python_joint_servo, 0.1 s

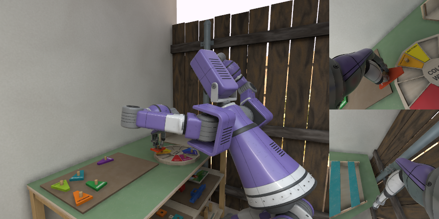R joints 167 62 -80 85 -105 115 -138, 474 -409 436, 0 0 -100, 87 -50 0, 96, tips 15 -12 123, 21 106 124, 4 106 125, -13 107 122. L joints 135 43 -101 133 57 -96 102, 470 126 96, 0 9 -100, -97 -23 -2, 8, tips 16 -33 125, 24 -55 125, 7 -57 126, -10 -40 64. Torso joints 302. Base. Camera -342 800 469, 74 -66 -14, -67 -74 -2
right.servo_j([2.921, 1.078, -1.397, 1.483, -1.825, 2.010, -2.411])
right.gripper.move(0.096)
right.move_thumb(0.015, -0.012, 0.123)
right.move_index(0.021, 0.106, 0.124)
right.move_middle(0.004, 0.106, 0.125)
right.move_ring(-0.013, 0.107, 0.122)
left.servo_j([2.351, 0.746, -1.759, 2.322, 0.989, -1.668, 1.775])
left.gripper.move(0.008)
left.move_thumb(0.016, -0.033, 0.125)
left.move_index(0.024, -0.055, 0.125)
left.move_middle(0.007, -0.057, 0.126)
left.move_ring(-0.010, -0.040, 0.064)
torso.move(0.302)
base.move(0.000, 0.000, 0.000)

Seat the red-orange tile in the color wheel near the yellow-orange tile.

right.servo_j([2.928, 1.077, -1.406, 1.482, -1.821, 2.008, -2.409])
left.servo_j([2.375, 0.534, -1.807, 2.321, 1.108, -1.813, 2.123])
left.gripper.move(0.000)
left.move_thumb(0.016, -0.036, 0.124)
left.move_index(0.024, -0.054, 0.125)
left.move_middle(0.007, -0.055, 0.125)
